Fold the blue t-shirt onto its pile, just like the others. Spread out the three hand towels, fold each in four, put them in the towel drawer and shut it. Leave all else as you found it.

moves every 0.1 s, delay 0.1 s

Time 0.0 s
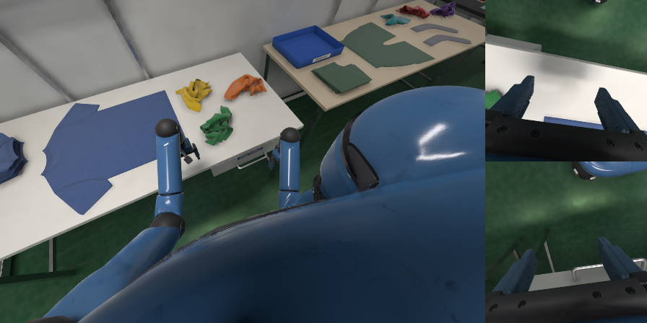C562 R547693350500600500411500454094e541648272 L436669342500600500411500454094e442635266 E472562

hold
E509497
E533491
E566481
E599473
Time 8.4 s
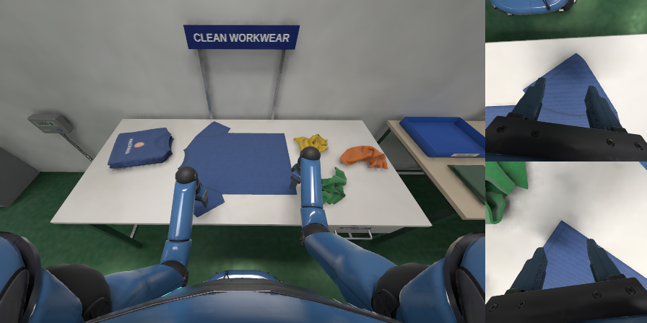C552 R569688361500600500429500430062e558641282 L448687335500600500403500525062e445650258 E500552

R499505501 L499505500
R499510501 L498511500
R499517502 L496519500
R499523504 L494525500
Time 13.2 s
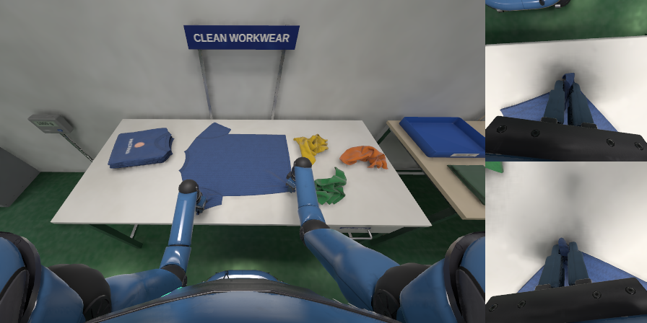C552 R568709364500600500429500430013e558640286 L444709336500600501403499525012e445650255 E500552

R500503499500500500494 L500503500499500500494
hold
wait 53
R500500498 L499500498
R500496496 L499496497
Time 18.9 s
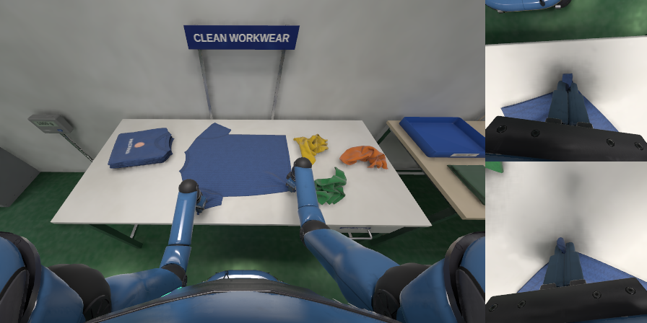C552 R568709364500600501429501430004e558640285 L444709336500600500403500525005e445650256 E500552

R500493495 L500493495
R500492493 L500492493
R500494490 L500494491
R500497487 L500496489
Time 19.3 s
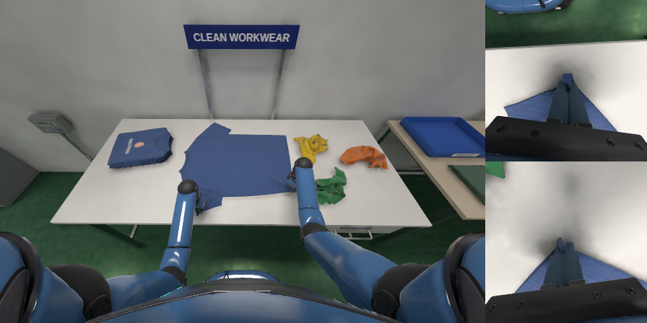C552 R568707362500600501429500430004e558641282 L444707333500600500403500525005e445650253 E500552

R501499485 L500498485
R501500482 L500499481
R500499478 L499498478
R500499475 L499498475
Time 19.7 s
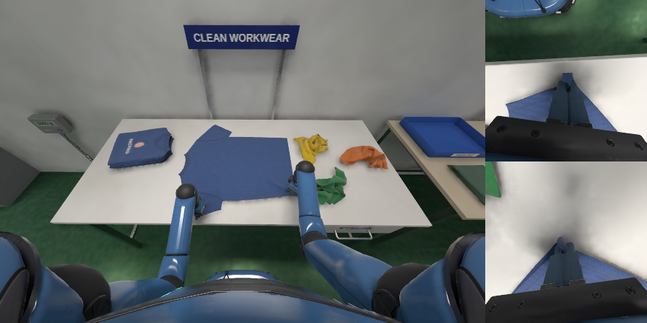C552 R568706355500600500429500430004e557644276 L444706327500600500403500525005e445651247 E500552

R500499472 L500499473
R500499471 L500499471
R500500470 L500499470
R500500470 L500499469
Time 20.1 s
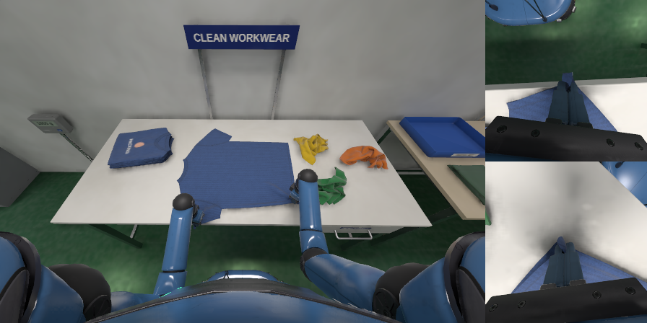C552 R568706344500600501429500430004e556648264 L444705315500600500403500525005e445651235 E500552

R500500470 L500500470
R500500470 L500500470
R500500471 L500499471
R500500473 L499499472
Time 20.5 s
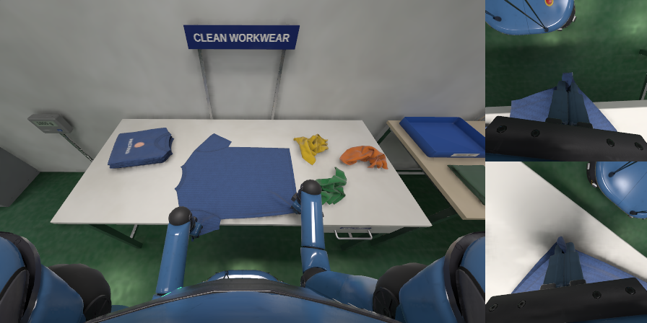C552 R567705330500600501429500430004e554650251 L444705302500600500403500525005e445648222 E500552

R500500475 L499500475
R500500478 L500500478
R500500482 L500500481
R500500485 L500500484
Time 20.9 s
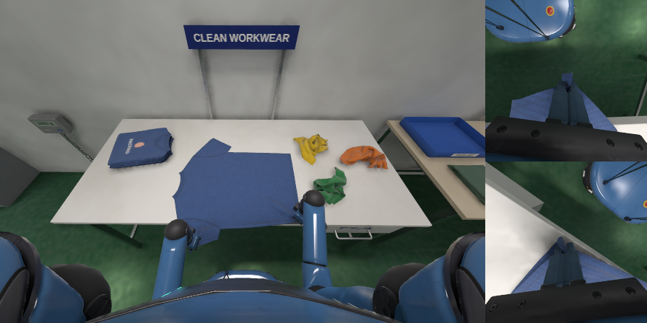C552 R567705319500600501429500430004e553651240 L444704291500600500403500525005e446645211 E500552

R500500489 L500500489
R500500493 L500500493
hold
hold
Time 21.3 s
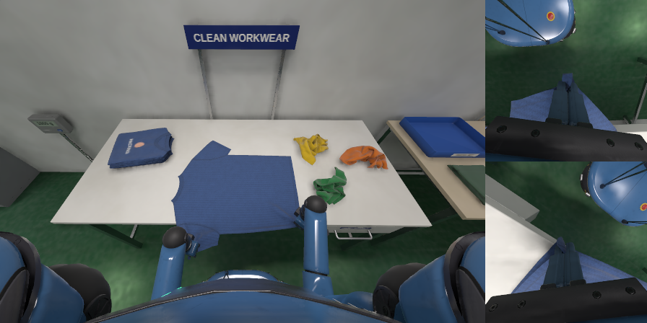C552 R567705314500600501429500430004e551651235 L444705285500600500403500525005e446643205 E500552

hold
hold
hold
hold
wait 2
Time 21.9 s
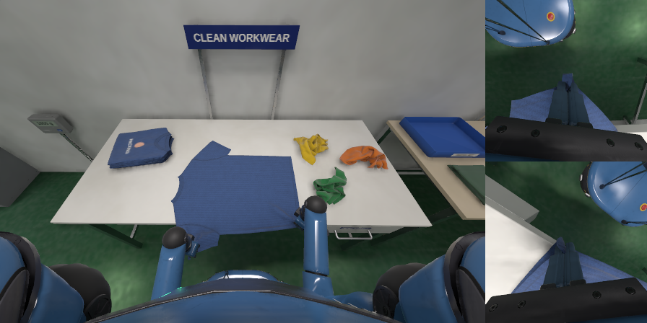C552 R567705314500600500429500430004e551651235 L444704285500600500403500525005e446643205 E500552

R500498501 L500496502
R500497502 L500491505501500500500
R500496502 L500487508502500500500
R500495502 L500486509
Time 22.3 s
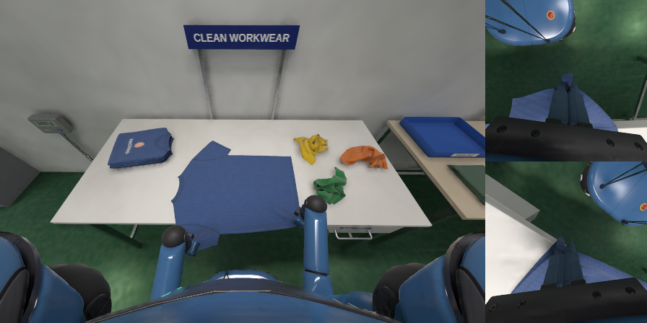C552 R567705314500600500429500430004e552651236 L444702287500600501403499525005e446643206 E500552

R501494503 L500484510501500500500
R501494504 L500482512502500500500
R500494505 L500480515
R500493505 L501479517501500500500
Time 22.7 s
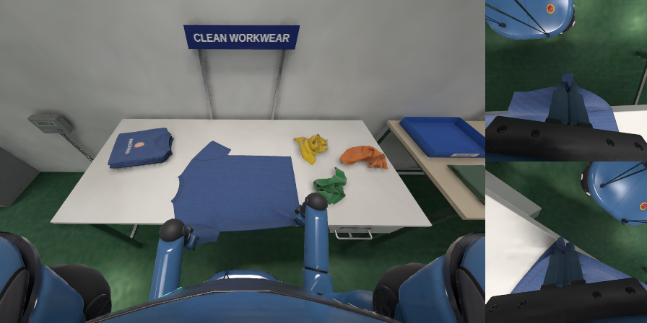C552 R567702316500600501429500430004e552651237 L444694292500600504403499525005e446645209 E500552

R500493506 L501479520502500500500
R500493507 L500479522502500500500
R500493508 L500479525502500500500
R500493509 L500479527502500500500
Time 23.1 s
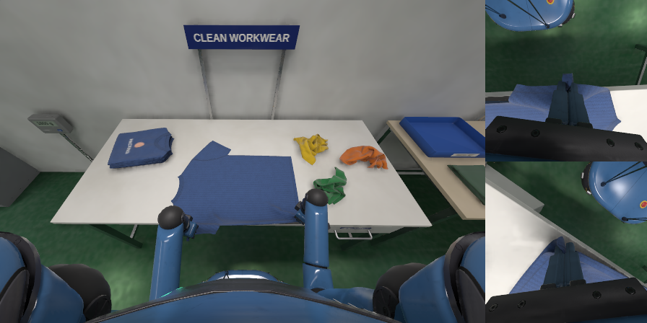C552 R567699318500600501429500430004e552651240 L444686300500600506403498525005e445648219 E500552

R500494510 L500481530502500500500
R500494510 L500483533502500500500
R500495511 L501485535503500500500
R500496512 L501489533503500500500
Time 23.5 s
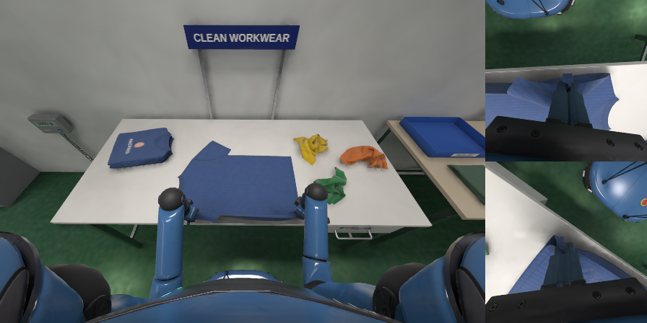C552 R567696323500600500429500430004e553651244 L444677315500600510403497525005e445651234 E500552

R500498512499500500500 L500494522
R500498511498500500500
R500498506
R500499501 L500500499
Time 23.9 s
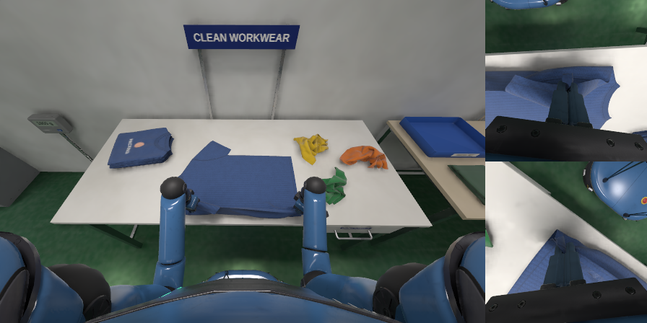C552 R567695328500600499429499430004e554650250 L444675322500599512403497525005e445651243 E500552

hold
hold
hold
hold
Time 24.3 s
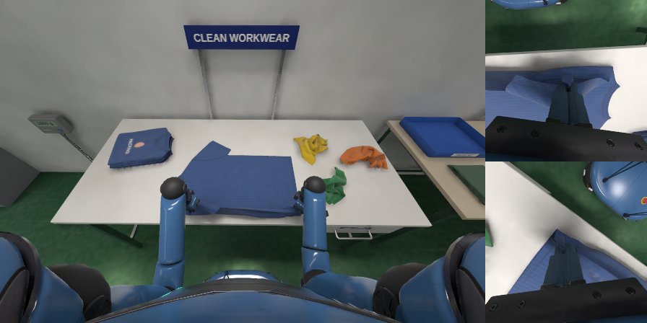C552 R567695328500600499429499430004e554650251 L444675323500599512403497525005e445651244 E500552

hold
hold
hold
hold
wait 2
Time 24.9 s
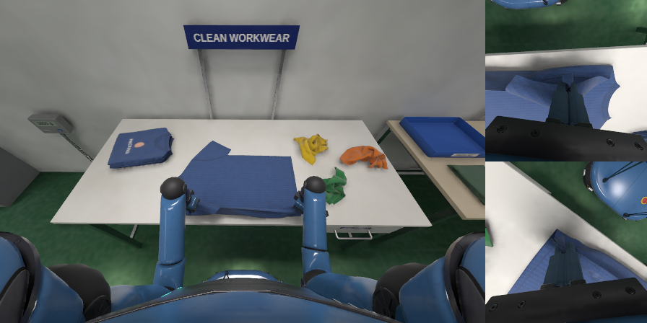C552 R567695328500600499429499430004e554650251 L444675323500599512403497525005e445651243 E500552

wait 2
R500500502 L500500506501500500500
R500500504499500500500 L500500513502500500500
R501500506 L500501522503500500500
R501501509 L500502529503500500500
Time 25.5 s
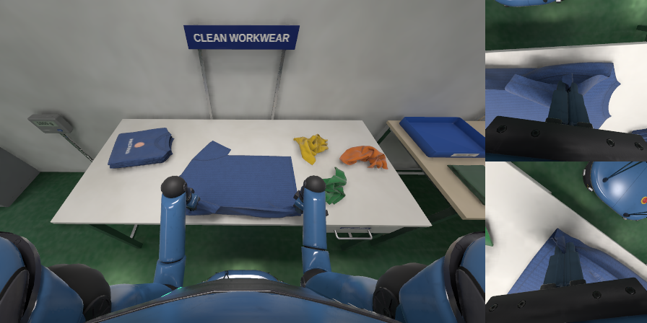C552 R567695329500600498429499430004e555650253 L444675326500599513403496525005e445651246 E500552

R500501509499500500500 L500502531503500500500
R500501509 L500502530
R500501508499500500500 L500504528500499500500
R500502506498500500500 L501506526497499500500
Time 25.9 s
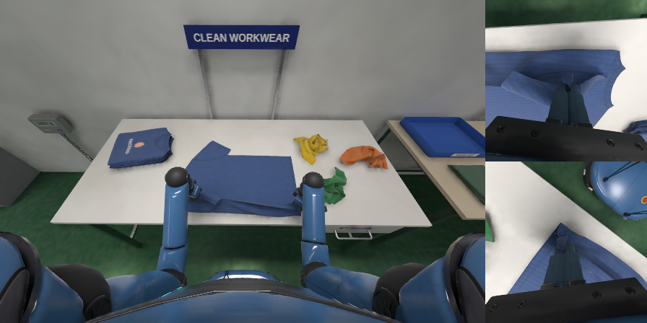C552 R568696333500600497429498430004e555650257 L444676338500599517403496525005e445650255 E500552

R500503506498500500500 L501510525496500500500
R501505507498500500500 L500513526496500500500
R501506507498500500500 L500515525496500500500
R500505506498500500500 L500515524496500500500
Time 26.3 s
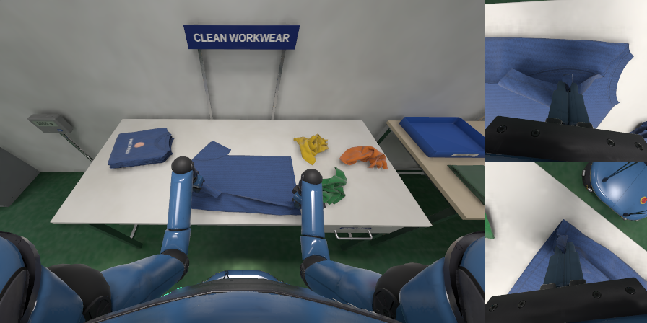C552 R568697335500600494429496430004e556649261 L445680349500599512403497524005e445647268 E500552

R500505505498500500500 L500516523496500500500
R500506505498500500500 L500516521496500500500
R500506505498500500500 L500517519495500500500
R500507504498500500500 L500519519494500500500
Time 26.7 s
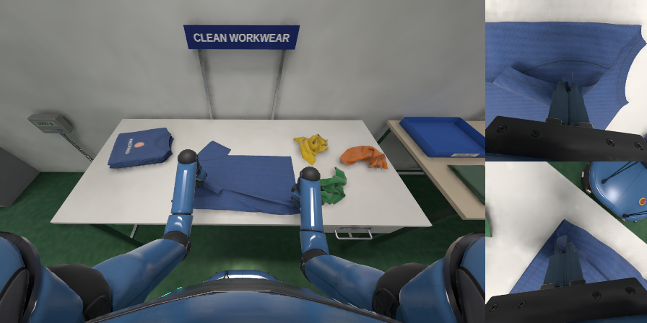C552 R568700338500600490429493430004e556648265 L445688360500600504403499524005e445643279 E500552

R500508505498500500500 L500522518493500500500
R500508505497500500500 L500523518493500500500
R500507504 L500522517493500500500
R500507504498500500500 L500519514493500500500
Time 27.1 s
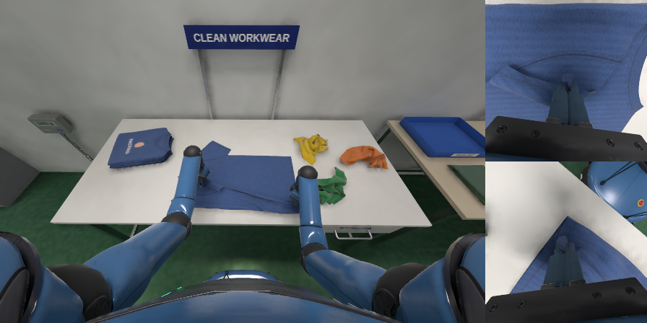C552 R568704340499599486429490430004e557647269 L445698369500600493403502525005e445635293 E500552

R500506502498500500500 L499514509494500500500
R500503501498500500500 L499509504494500500500
L500504501
L500500500499500500500
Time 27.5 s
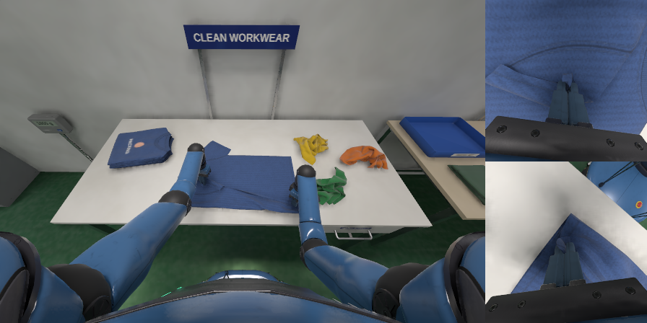C552 R568706342499599483429488431004e557645272 L445705373500598482403504524005e445624307 E500552

L500500499
hold
hold
hold
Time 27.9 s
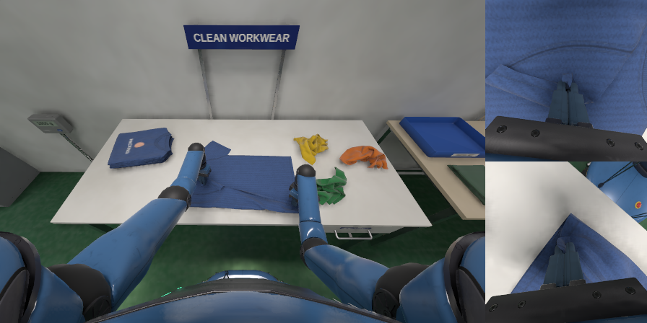C552 R568706342499599483429487431004e557645273 L445705373500598481403505524005e445623308 E500552

L500498498499500500500
L500495495498500500500
L500492492498500500500
L500491489498500500500
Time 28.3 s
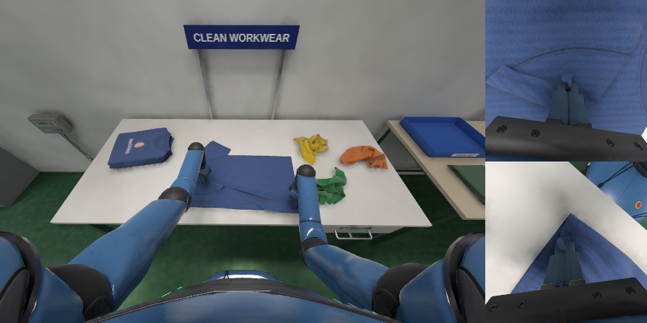C552 R568706342499599483429487431004e557645272 L445704372500598479403505524005e445623307 E500552

L500492488498500500500
L500494488497500500500
L500498488497500500500
L500501487497500500500
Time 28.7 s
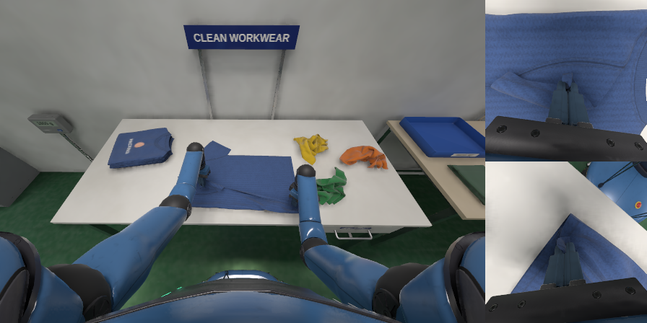C552 R568706342499599483429487431004e557645273 L445700367500597476403506524005e445628303 E500552

L500503487497500500500
L500504487497500500500
L500503489497500500500
L500502492497500500500
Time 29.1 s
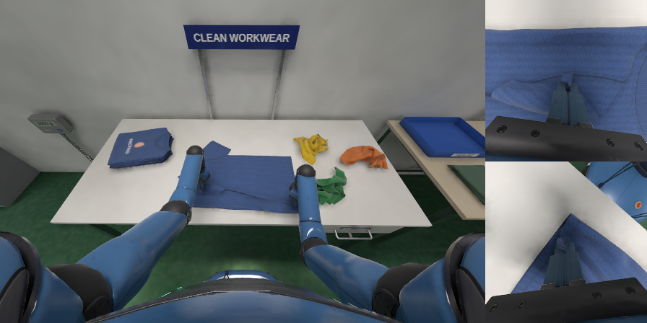C552 R568706342499599483429487431004e557645273 L445702361500596472403507524005e445631299 E500552

L500501495
L500500499499500500500
hold
L500499500
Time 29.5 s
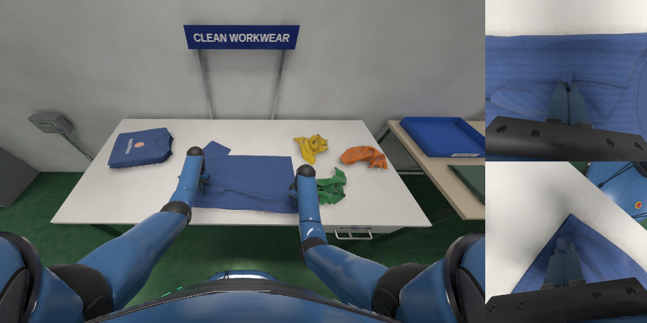C552 R568706342499599483429487431004e557645273 L445702360500595470403507524005e445631299 E500552

hold
L500499499501500500500
R500499499 L500495499505500500500
R500497498 L500489498509500500500
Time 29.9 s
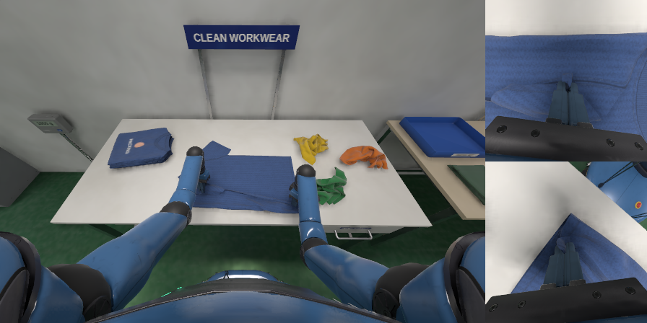C552 R568706342499599483429487431004e557645272 L445702359500596471403507524005e445632298 E500552

R500495497 L500480495512500500500
R501494496 L499473492512500500500
R501493494 L499469489512500500500
R500492494 L500469487511500500500
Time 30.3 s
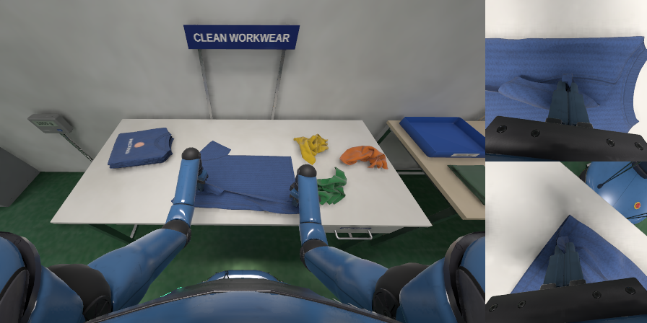C552 R568704340499599483429487431004e557646271 L445692357500599488403503525005e445640286 E500552

R500493495 L500472486511500500500
R500494495 L500477485511500500500
R500495496 L499483480509499500500
R500495496501500499500 L499487475507499500500
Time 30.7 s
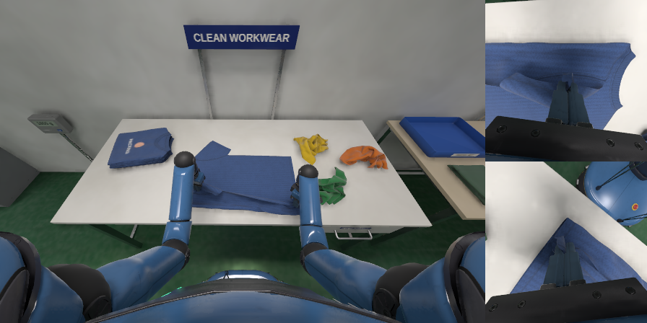C552 R568701338499599483429487431004e557647269 L445681350500600506403498525005e445646272 E500552

R500495495502500499500 L500489469506500500500
R500495495502500500500 L500490464506500500500
R500496495 L500492463506500500500
R500496495502500500500 L499493466506500500500
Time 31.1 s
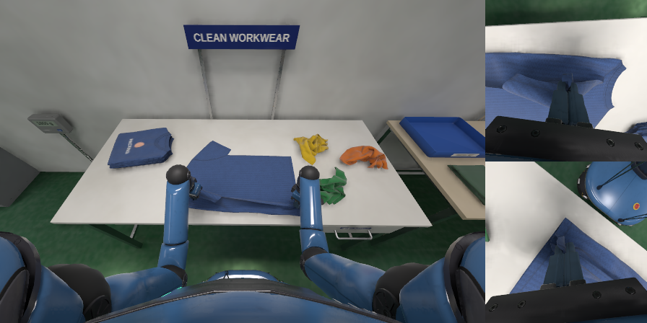C552 R568699336500599485429490431004e556647266 L444676336500599516403496524005e445650256 E500552

R500497496 L499495473506500500500
R500498496502500500500 L500497480505500500500
R500498498502500500500 L500500487503500500500
L500502494
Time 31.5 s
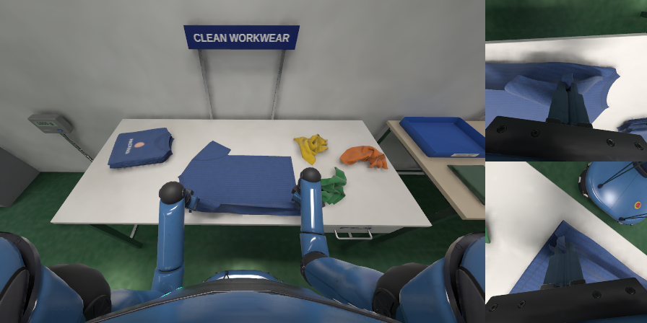C552 R568698335500599488429491430004e556648263 L444674326500597524403494524005e445651240 E500552

L500504501497500500500
R501500500499500500500 L500505507494500500500
R501501501498500500500 L500506514493500500500
R500502502498500500500 L500507520493500500500
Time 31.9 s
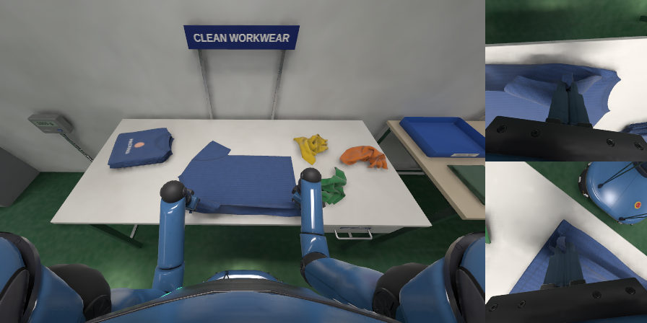C552 R568698334500599488429491430004e556648263 L444676327500598519403495524005e445651241 E500552

R500502503498500500500 L500509524493500500500
R500502503498500500500 L501509524493500500500
R500502503498500500500 L501509523493500500500
R500503503498500500500 L500510522493500500500
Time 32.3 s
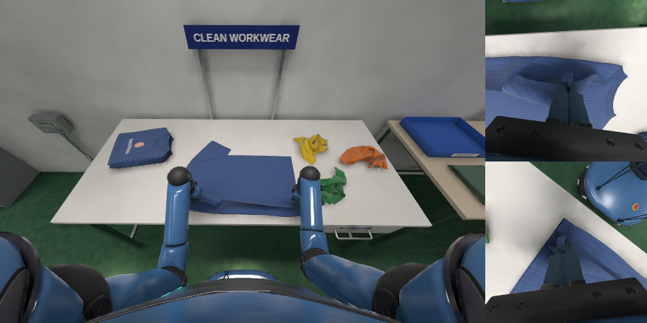C552 R568699335500599485429489431004e556648265 L445680337500600508403498525005e445650255 E500552

R500503504498500500500 L500512519492500500500
R500503504498500500500 L500514517491500500500
R500503503498500500500 L500516517491500500500
R500502503 L500517517490500500500
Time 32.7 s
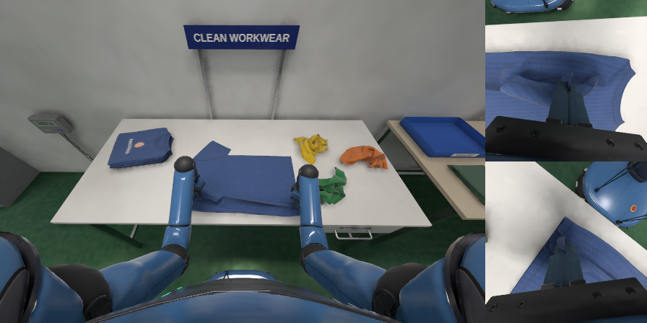C552 R568701337500598481429487431004e557647268 L445686345500600495403501525005e445647269 E500552

R500502503498500500500 L501518517490500500500
R500502503498500500500 L501518516490500500500
R500502502498500500500 L500516513490500500500
R500502502498500500500 L500514511490500500500
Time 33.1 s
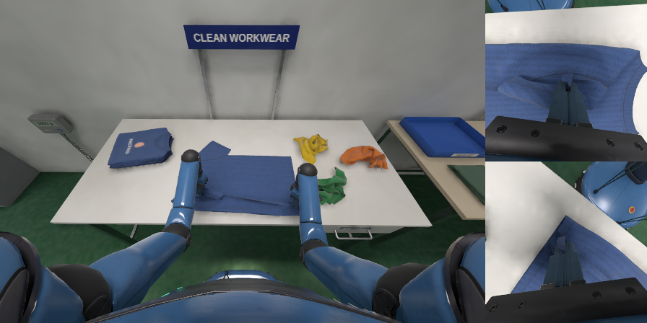C552 R568702338500598479429485431004e557646271 L445695352500598478403505524005e445641283 E500552

R500501501498500500500 L500510507491500500500
R500500500498500500500 L500505504491500500500
L500502501
L500500500499500500500
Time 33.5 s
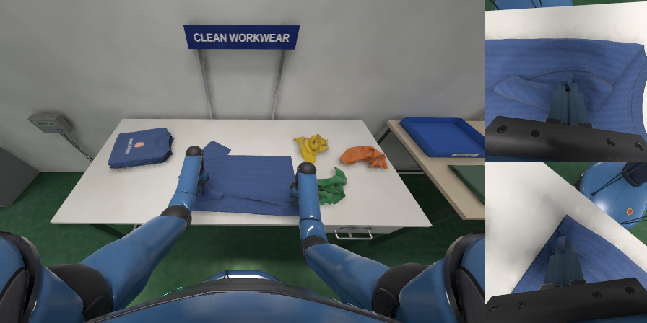C552 R568702339500597476429483432004e557645274 L445698355500594465403509523005e445633296 E500552

hold
hold
hold
hold
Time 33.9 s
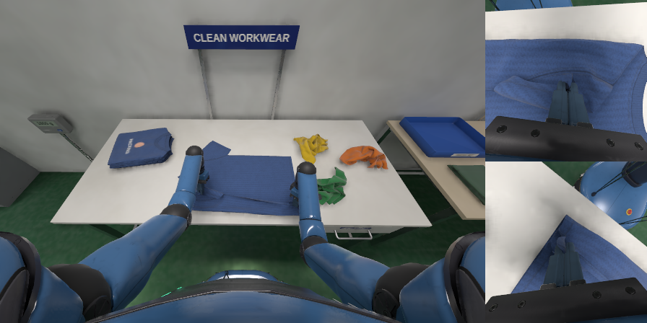C552 R568702339500597476429483432004e557645274 L445699355500594465403508523005e445633297 E500552

hold
R500500500
hold
L500499501
R500499502 L500499504
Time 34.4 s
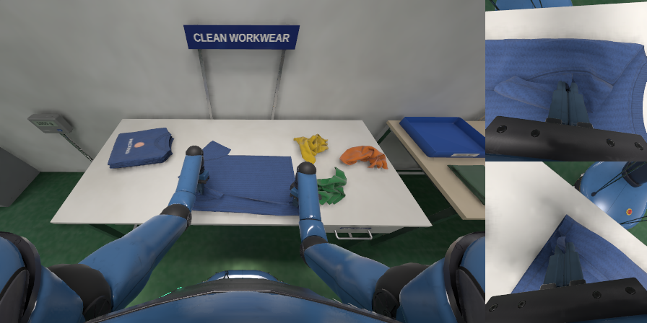C552 R568702339500597476429483432004e557645274 L445699355500594465403508523005e445633297 E500552

R500500504 L500499509
R500500506 L500500514
R500499507501500500536 L500500517501500500535
R500498509504500500500 L500499519505500500500
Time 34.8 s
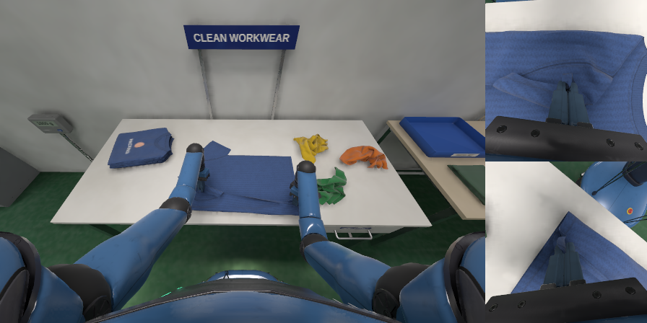C552 R568702341500597476429483432004e557644275 L445699360500594465403508523005e445629301 E500552

R500497512506501500540 L500497520508500500540
R500495513506504499533 L500496519509500500500
R500494513507507499524 L500495518510500500530
R500493514507507499500 L500493517510500500500
